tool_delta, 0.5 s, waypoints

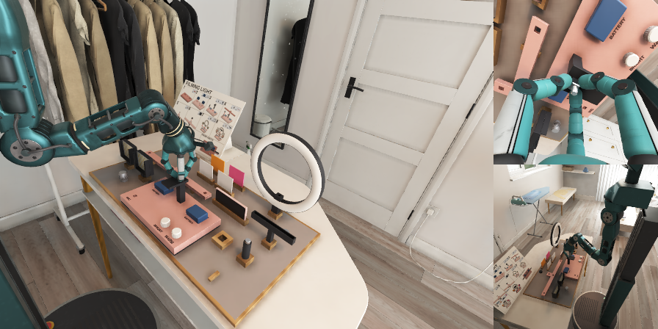R -157 451 663, 1 100 1, -67 1 -74, 11, tips 0 -15 151, 12 7 149, -11 7 149. Base. Camera 595, 6 51 86, 99 -11 0

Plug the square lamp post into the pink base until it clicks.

R500500497499500500515t500495501i507504503m492504504 B500500500
